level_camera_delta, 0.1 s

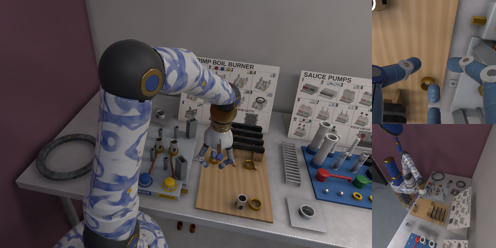R 125 579 535, 0 100 1, -82 -1 57, 39, tips 0 -28 147, 24 14 146, -24 14 146. Base. Camera 701, 4 62 78, 100 -6 0

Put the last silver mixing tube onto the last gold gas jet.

R542501456499500500501t500500500i499500500m500500500 B500500500
